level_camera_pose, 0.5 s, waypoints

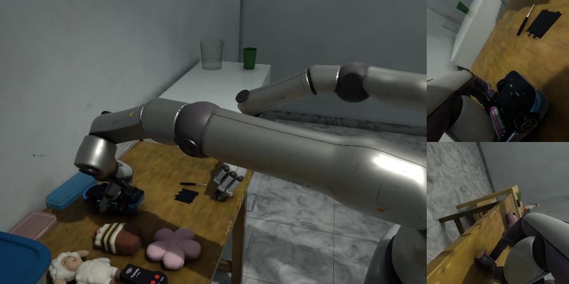R 14 593 807, -57 82 -7, -8 -14 -99, 0, tips 16 40 136, 23 63 137, 5 33 86, -11 28 70. L -275 590 781, -34 93 12, -32 0 -95, 66, tips 17 0 138, 25 -83 138, 6 -83 138, -15 -85 134. Camera 612, 0 47 88, 100 0 0
R503648452443582493492486401000t500500500i500500500m500500500r500500500 L431648445466593512468500405066t500500500i500500500m500500500r500500500

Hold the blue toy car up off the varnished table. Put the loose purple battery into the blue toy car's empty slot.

R503645452443582493492486401000t502511497i499490497m500499493 L431642446466594506475497403051t500474502i498520495m500514496r500504499
